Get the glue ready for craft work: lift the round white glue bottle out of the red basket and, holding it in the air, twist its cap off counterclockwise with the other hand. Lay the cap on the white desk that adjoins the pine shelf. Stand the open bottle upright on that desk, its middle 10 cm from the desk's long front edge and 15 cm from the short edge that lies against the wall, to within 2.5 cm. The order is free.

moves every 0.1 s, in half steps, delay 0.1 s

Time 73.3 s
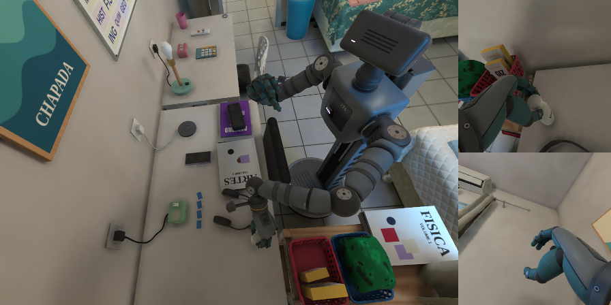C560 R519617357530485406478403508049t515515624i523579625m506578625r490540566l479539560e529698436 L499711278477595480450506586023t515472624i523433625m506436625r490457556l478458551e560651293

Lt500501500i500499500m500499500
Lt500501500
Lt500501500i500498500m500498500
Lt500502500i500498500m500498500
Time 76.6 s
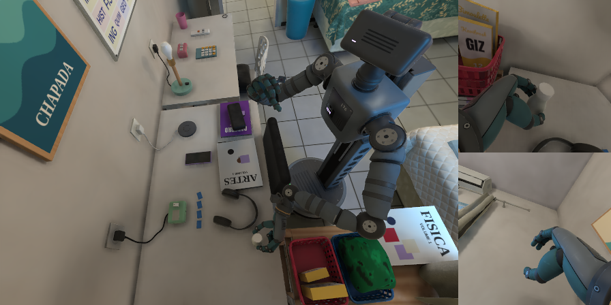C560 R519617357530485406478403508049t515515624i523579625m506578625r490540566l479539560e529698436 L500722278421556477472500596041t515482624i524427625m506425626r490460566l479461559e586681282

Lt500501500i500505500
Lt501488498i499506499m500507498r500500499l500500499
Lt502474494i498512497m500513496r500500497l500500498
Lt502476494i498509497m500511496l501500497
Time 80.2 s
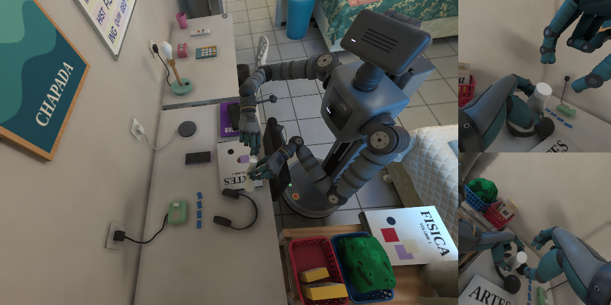C560 R500679355488585448515450415049t515515624i523579625m506578625r490540566l479539560e522677455 L498701341411544485512553584034t515478624i524430625m506427625r490457556l478458551e579712315

hold
R504500498
R505500496 L504498498
hold
hold
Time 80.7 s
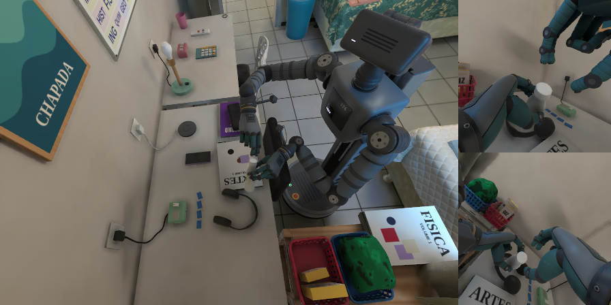C560 R501679354488585448515450415049t515515624i523579625m506578625r490540566l479539560e522678455 L499701340411544485512553584034t515478624i524430625m506427625r490457556l478458551e579712315

hold
R502506494502500501500t500502500
R502514487t500509499i500496500m500496499r500500499l500500499
R504524478502502504500t500502500i500498500m500498500r500500499l499500500
R504534471504502505500t500507500i500496500m500496500l500500499
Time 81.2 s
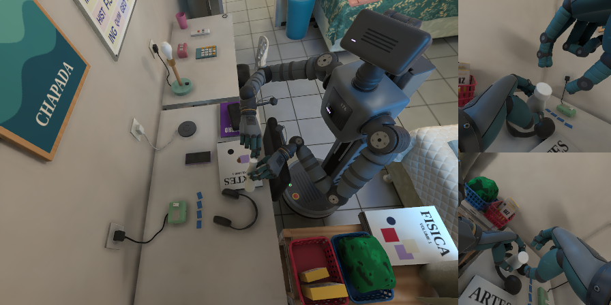C560 R500682353487585449515451414043t515519624i523577625m506577625r490540566l479539559e522678454 L499701340411544485512553584034t515478624i524430625m506427625r490457556l478458551e579712315

R503536472504502505500t500497501i501500500m500500501r500500501l500500501
R501530478r500500501l501500500
R499522487i500501500
R500512493t500498500
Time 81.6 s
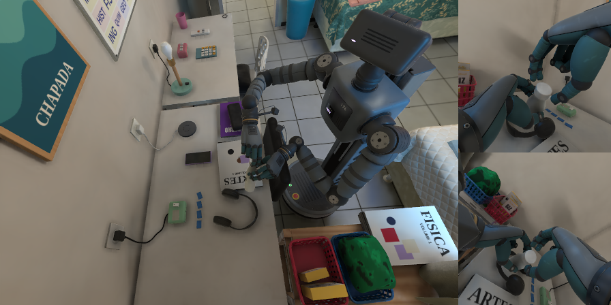C560 R500689347484586451515453413043t515518625i524576625m506576625r490540566l479539560e522681450 L499701340411544485512553584034t515478624i524430625m506427625r490457556l478458551e579712315

R502504497
hold
hold
Rt500506500i500495500m500495500
hold
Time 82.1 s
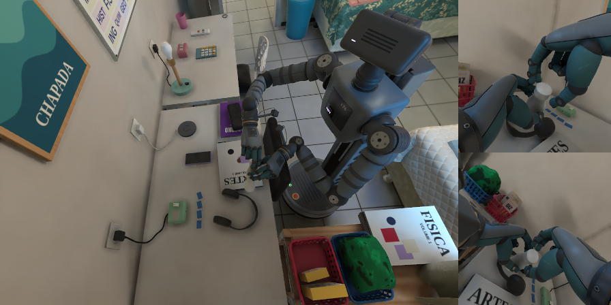C560 R500690347484586451515453413044t515517625i523577625m506576626r490540566l479539560e522682450 L499701340411544485512553584034t515478624i524430625m506427625r490457556l478458551e579712315

Rm500495500
Rt500505500i500496500m500495500
Rt500505500i500496500m500495500
Ri500496500m500495500
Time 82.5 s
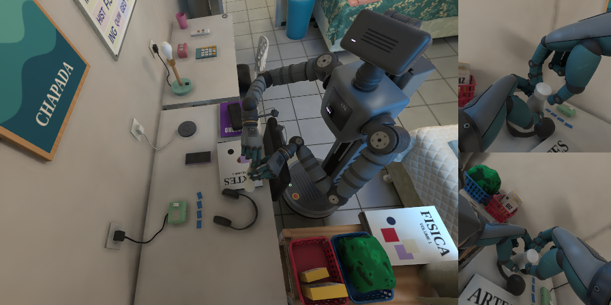C560 R500690347484586451515453413033t515523625i523571625m506570626r490540566l479539560e522682450 L499701340411544485512553584034t515478624i524430625m506427625r490457556l478458551e579712315

Rt500500499i500496500m500494500
Ri500501500m500494500
Rt500509498i500498499m500497498r500500499
Rt502522494i499492498m500494496r500500497l500500498
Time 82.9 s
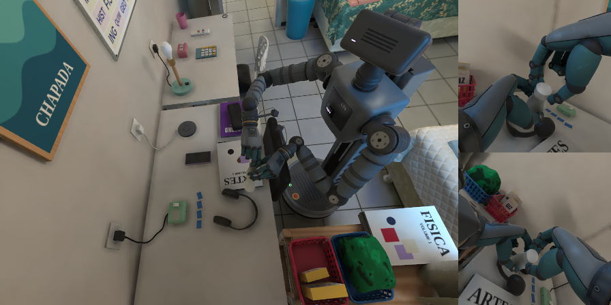C560 R500690347484586451515453413028t515523624i524568625m506564626r490540566l479539560e522681450 L499701340411544485512553584034t515478624i524430625m506427625r490457556l478458551e579712315

Rt502526492i499490497m500492495
Rt502520495i499492498m500492497r500500497l501500497
R503500500502492504500t502521494i499490497m500490496r500500497
R503498500503480512500t502522493r500500497l501501497
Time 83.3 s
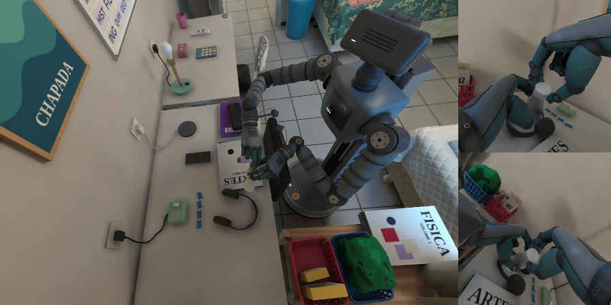C560 R500690347484586451515453413024t515527624i524568625m506565625r490540563l479539557e522682450 L499701340411544485512553584034t515477624i524430625m506427625r490457556l478458551e579712315

R501498498506468519500i498489497m500489496r500500497
R503498500508460523500t501523493r500500497l500500498
R504498501509450529500i498488497l500500498
R504498501511442533500t500524492m499489495r500501497l500500498
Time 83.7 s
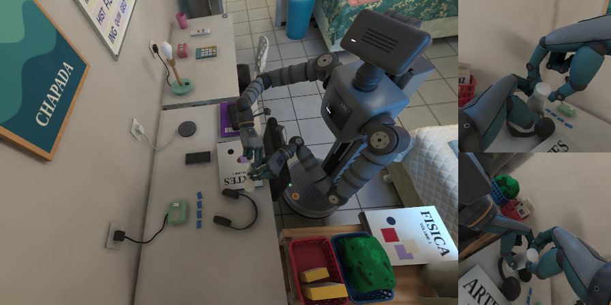C560 R500690347484586451539460417024t517527624i523568625m506565625r490540560l479540554e520680445 L499701340411544485512553584034t515478624i524430625m506427625r490457556l478458551e579712315

R503498500510452527500i499487497m499488495l500501498
R503500500504476515500t501525492
Rt502525491r499501499l500501499
R503498502500500500500t502526491i498486496m500487495l500501499
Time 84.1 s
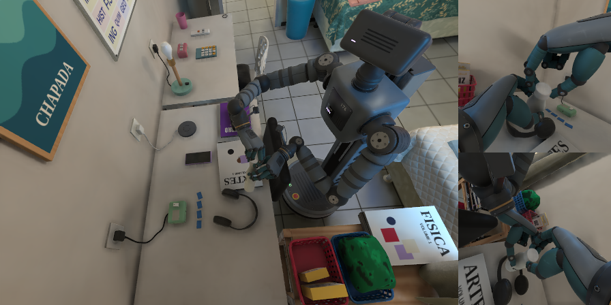C560 R500690346484585451570475433024t515528624i524568625m505565625r490541557l479540552e517676438 L499701340411544485512553584034t515477624i524430625m506427625r490457556l478458551e579712315

Rr500501499
Rt502527490m500487494r500502499l500501499
R503500500503480512500t501523493i498489497m500489496
R503500500511446533500t501519494i498491497m500491496
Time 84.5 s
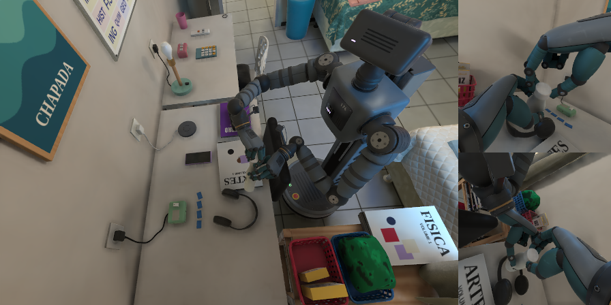C560 R500690347484586451571475434024t515528624i524568625m506565625r490542556l478542551e517676438 L499701340411544485512553584034t515478624i524430625m506427625r490457556l478458551e579712315

R503500500516422546500t500516496i499492498m500492497
R504500501518412550500t500514496i499493498m500493497 L501498498
R504500501518412550500t500513496
R504498501516412552500t501512497m500494498e499420440
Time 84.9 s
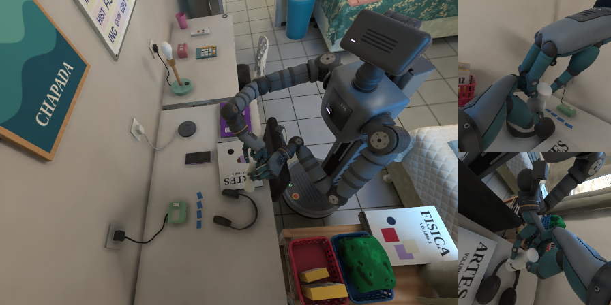C560 R500690346484586451598510485025t515527624i524568625m506565625r490543556l478542551e514667425 L498701340411544485512553584034t514478624i524430625m506427625r490457556l478458551e579712315

R503498502516412552500i499494499e506414455
R502498504516412552500t501511498m500495498e511426461
R503500502518412550500i499495499e515438466
R502500504518412550500
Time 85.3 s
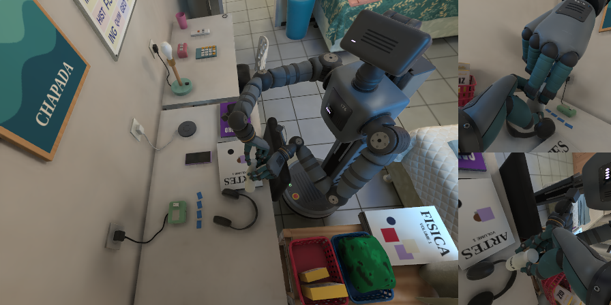C560 R501690347483585451575544550025t515526624i523568625m506565625r490543556l478542551e515650414 L498701340411544485512553584034t514478624i524430625m506427625r490457556l478458551e579712315

R502500504516412549500e509464487
R502500504516412549500
R502498504516414552500t501511498m501496499
R502498504516414552500
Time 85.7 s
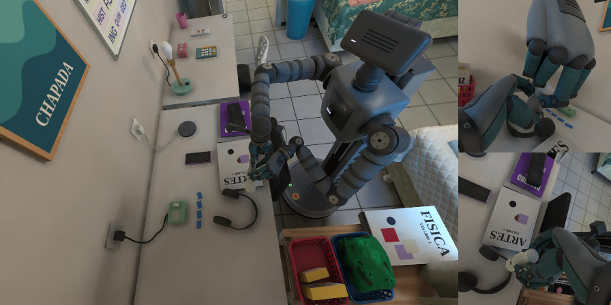C560 R500690347484585451508551586025t515526625i523568625m506565625r490543556l478542551e517641412 L498701340411544485512553584034t515478624i524430625m506427625r490457556l478458551e579712315

R500498503518412550500
R500498503516412549500
R500498503516414549500
R500498503518414550500e495494544
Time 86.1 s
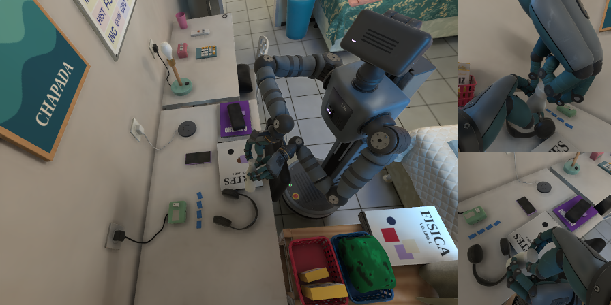C560 R500690347484585450436529571025t515526625i523568625m507566626r490543556l478542551e518636417 L498701340411544485512553584034t515478624i524430625m506427625r490457556l478458551e579712315

R502498501518414550500
R500496503516414552500
R500496500515412551500
R500496500515412551500
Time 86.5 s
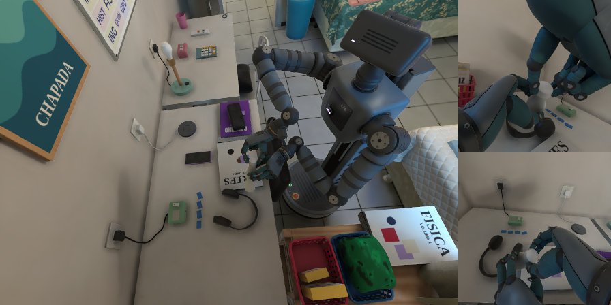C560 R500689347484586451403495524025t515526625i523568625m507566626r490543556l478542551e517634428 L498701340411544485512553584034t515477624i524430625m506427625r490457556l478458551e579712315

R502496501516414552500 Lt502468489i498518495m500518493
R503496500516412552500
R503496502513432539500
R504492505506468519500e505512534
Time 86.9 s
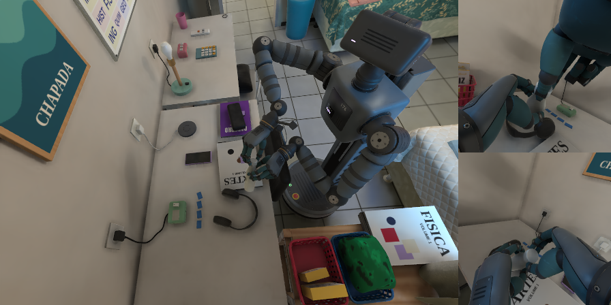C560 R500689348484586451423458452025t515526625i523568625m507566626r490543556l478542551e518636444 L498701340411544485512553584034t515477624i524430625m506427625r490457556l478458551e579712315

R505486506e503506517
R507482508
R507476510
R507474515
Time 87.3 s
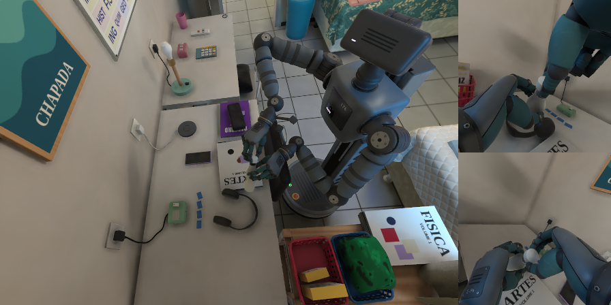C560 R501686349484586451429455446025t515526625i523568625m507566626r490543556l478542551e519636450 L498701340411544485512553584034t515478624i524430625m506427625r490457556l478458551e579712315

R504480511
R504490505
hold
hold
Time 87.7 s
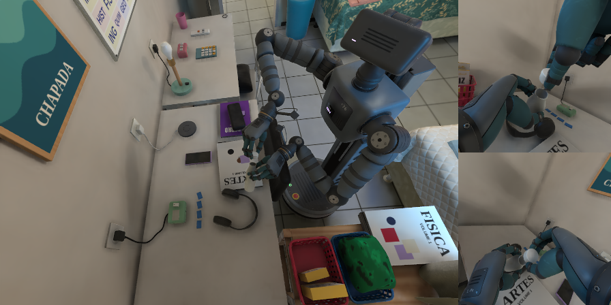C560 R501683351484586451429455446025t515526625i523568625m507566626r490543556l478542551e521633452 L498701340411544485512553584034t515478624i524430625m506427625r490457556l478458551e579712315

Rt502510497i500495499m499495498
R498500503 L503498492502498501500
R489500512501502498500 L503496482504496501500
R473500527504504498500 L503494462510492500500
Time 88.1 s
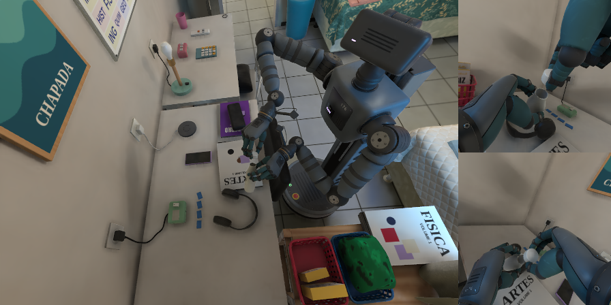C560 R501683351484586451429455446025t516526624i524568625m506565625r490543556l478542551e521633453 L498701340411544484511553584034t515478624i524430625m506427625r490457556l478458551e580712315

R455498541507504498500e516498532 L501490438516486499500
R441502553509506494500e518500536 L500486418521482498500
R431506563512510494500e517502535 L500484406524480498500
R427512568512510494500e514502528 L501484401525478496500
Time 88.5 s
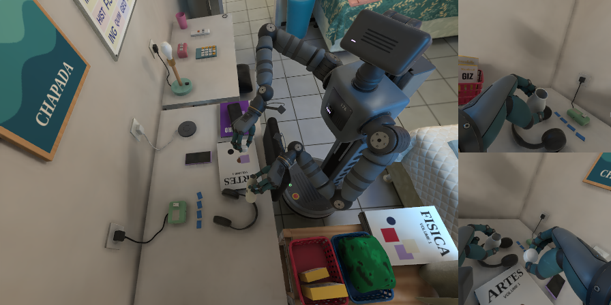C560 R489683362485589457425461447025t516526624i524568625m506565625r490543556l478542551e525633459 L498699324414547481502540592034t515478624i524430625m506427625r490457556l478458551e581711310

R427518568512510494500e510504520 L500484398527476497500
R427524565512510494500e504516515 L500482398526476499500
R428528564512510494500e497522508 L500484398524476498500
R431534563512510494500e493524502 L500486398524476498500
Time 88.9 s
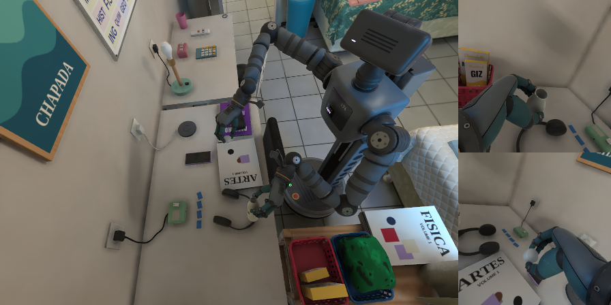C560 R473688377487593466419470450025t516526624i524568625m506565625r490543556l478542551e527635465 L498696302419553476486521597034t515477624i524430625m506427625r490457556l478458551e583707304

R434538563514510495500e491520496 L502488400524476498500
R436544560514510495500e487518488 L501498404521478498500
R436548557515510493500e480530483 L502512407516478499500
R440556555515510493500 L502530410507476500500
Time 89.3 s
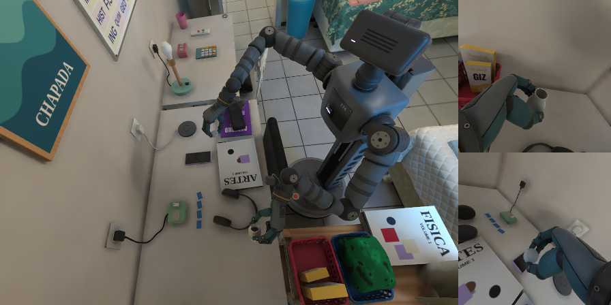C560 R458697391489596476414479454025t516526624i524568625m506565625r490543556l478542551e526639465 L498696280424559473470505595034t514477624i524430625m506427625r490457556l478458551e582703299

R444562553515510493500t500510498m500496499 L501544414503476500500
R446568550515512493500 L504552421500476500500
R452574542516514492500 L503554428500478500500
R462580534516514492500 L502554444499484502500e493500502
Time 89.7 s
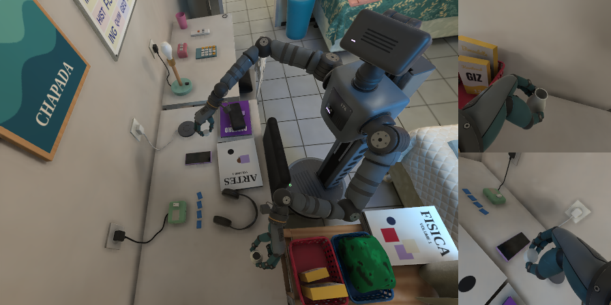C560 R445712402494599487409489459025t516526624i524568625m506565626r490543556l478542551e521646460 L498706261430560461453502588034t514477624i524430625m506427625r490457556l478458551e582702299

R471580526516512492500 L502552464499488502500e493500502
R481578519515510493500 L503548480
R491570508510508497500 L503542492
R499560504506504499500 L504534501
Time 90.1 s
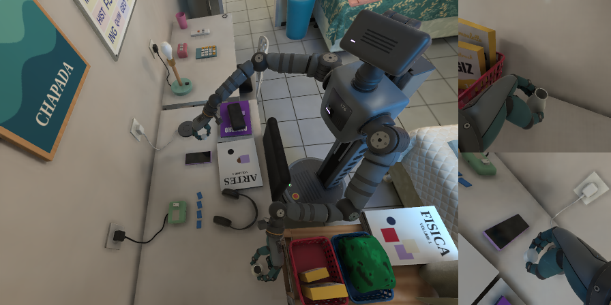C560 R439730408500600498406500467025t515527624i524568625m506565626r490543556l478542551e516656449 L498717252433560456447503585034t514477624i524430625m506427625r490457556l478458551e582703299

R503546502 L502522504
R503534500 L502514504t504468489
R503524500 L502508501
R504516501
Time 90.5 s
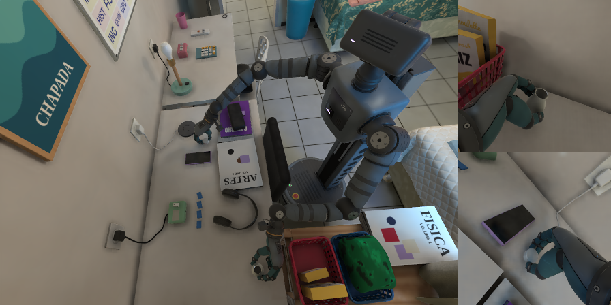C560 R438740408500600500405500468025t515527624i524568625m506565626r490543556l478542551e515663444 L498722253433559456447503585034t515477624i524430625m506427625r490457556l478458551e583705301

R504508501
R503502500
L502502501
hold
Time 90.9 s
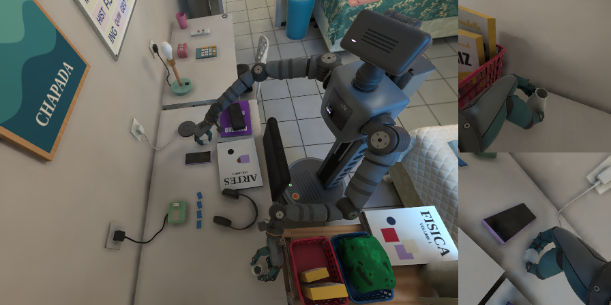C560 R438741408500600500405500468025t515526624i524568625m506565626r490543556l478542551e515665443 L498722253433559456447503585034t516478624i524430625m506427625r490457556l478458551e583705301

hold
Rt500505499i499497499m500498499 Lt501483496i498509498m500509497
Rt500501500i500499500m500499500 Lt499500500i500501500m500501500
Rt500499500i500501500m500501500 Lt500501500i500499500m500499500
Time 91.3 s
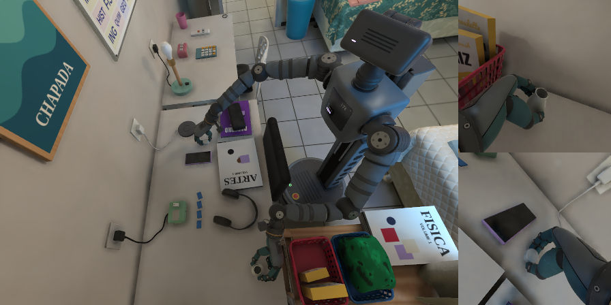C560 R438741408500600500405500468026t515526624i524568625m506566626r490543556l478542551e515665443 L498722253433559456447503585035t516478624i524429625m506427625r490457556l478458551e583705301

Rt500498500i500502500m500502500 Lt500501500i500499500m500499500
Rt500497500i500503500m500503500 Lt500501500i500498500m500498500
Rt500497500i500503500m500503500 Lt500502500i500498500m500497500
Rt500494500i500504500m500507500r500499504l500499503 Lt499505500i500495500m500495500r500502503l500502503
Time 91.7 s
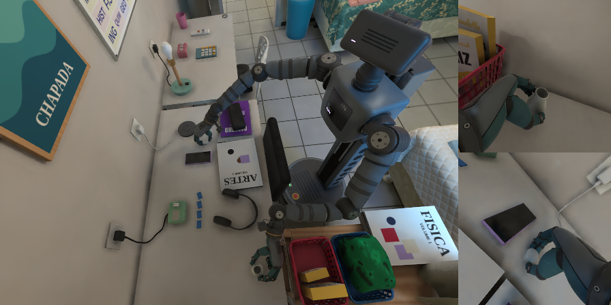C560 R438741408500600500405500468029t515525624i524571625m506568625r490543556l478542551e515665443 L498723253433560456447503585040t516481624i525427626m506425625r490457556l478458551e583705301

Rt500494500i500502500m500507500 Lt499504500i499496500m500496500r500503504
Rt500494500m501507500r500498507l501498506 Lt499502500m500499500r500502507l501502506
Rl500499503 Lm500502500l500500504
R506500502t500493500i500505500m501507500r500500503l500500503 L503496500t500505500i500494500m500497500r500501503l501500502
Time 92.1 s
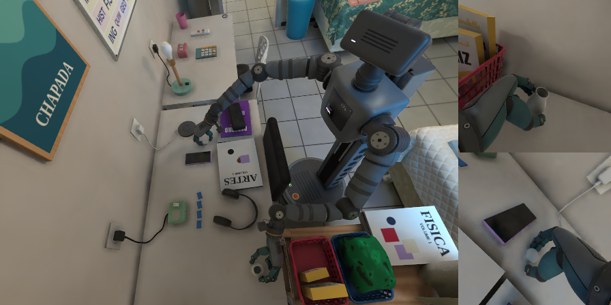C560 R438741408500600500405500468039t515520624i524573625m506574625r490541561l478540555e515665443 L498723253433560456447503585047t515484624i524423626m506421625r490460561l478460555e583705301

R506498502t500493500i500506500m500507500r500500502l500500502 L502494501m500495500r500500502l500500502
R506490502m500506500r500500502 L502484501t500505500r500500502
R504480501t500499500 L502472501r500500502
R504464501t500503500i500499500m500497500l501500501 L503458500r500500502l500500501
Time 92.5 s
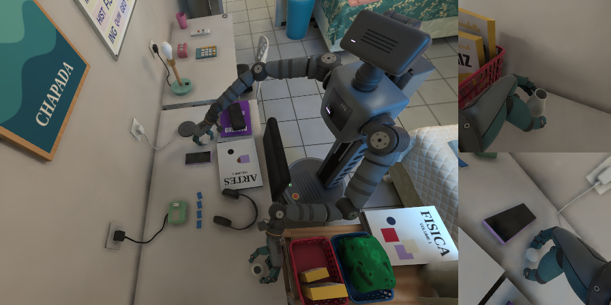C560 R438740408500600500405500468052t515513624i524579625m506581625r490541565l478540558e515664444 L498721253433560456447503585057t515489624i524417626m506417625r490460564l478460558e583704300

R504452501m500496500r500499501 L504444501
R504440501m500496500 L505432506l501500501e484480488
R504434501i500499500l500499501 L509426514e484480488
R504434501t500501500 L515426523e484484491
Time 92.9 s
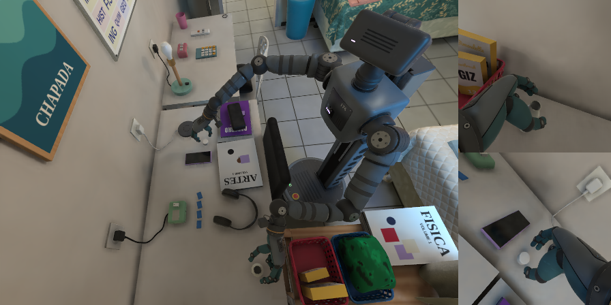C560 R438731408500600500405500468047t515516624i524578625m506578625r490540566l479540559e516658447 L498710253433560456447502585058t515490624i524417625m506417625r490460566l478460559e581702298

R504440501e502468501 L521430533l500501501e486486495
R503452500 L521442533
R504468501 L517460525
R504484501 L509478514
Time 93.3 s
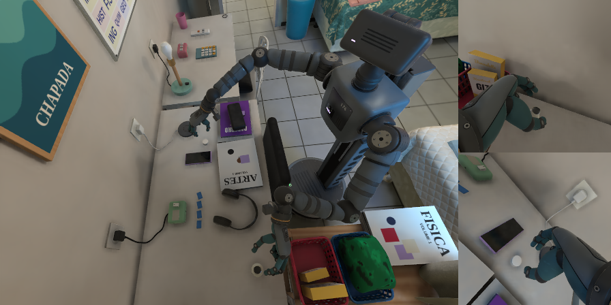C560 R438718408500600500405500468046t515517624i524577625m506577625r490540566l478539559e517650449 L502694260433560456447503585058t515490624i524417625m506417625r490460566l479461560e580699297

L504490505
R503498500
hold
hold
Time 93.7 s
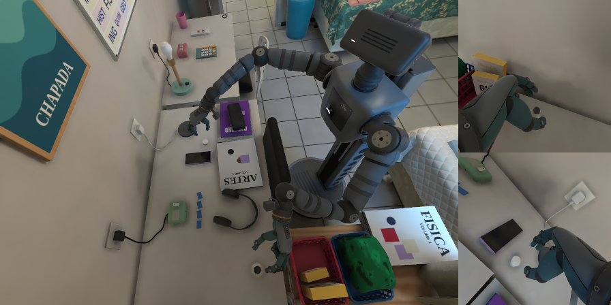C560 R438717408500600500405500468046t515517624i524577625m506577625r490540566l478539559e517649450 L502692261433560456447503585058t515490624i524417625m506417625r490460566l478461560e579699297

hold
hold
hold
hold
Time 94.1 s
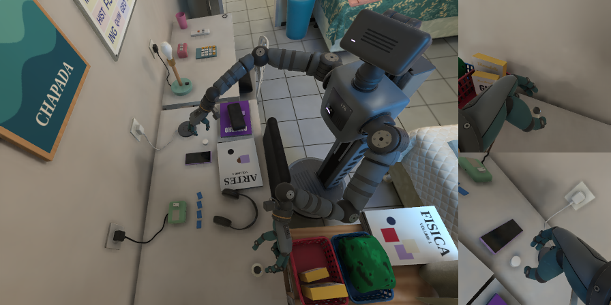C560 R438717408500600500405500468046t515517624i524577625m506577625r490540566l478539559e517649450 L502692261433560456447503585058t515490624i524417625m506417625r490460566l478461560e579699297

hold
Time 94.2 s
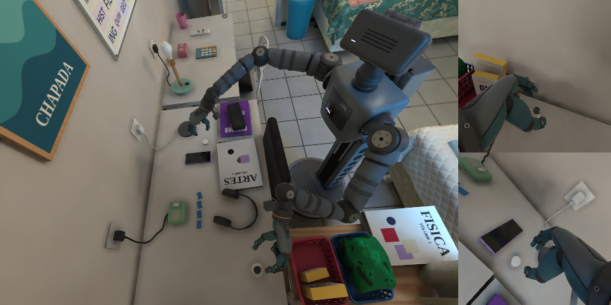C560 R438717408500600500405500468046t515517624i524577625m506577625r490540566l478539559e517649450 L502692261433560456447503585058t515490624i524417625m506417625r490460566l478461560e579699297

hold
hold
hold
hold
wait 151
done
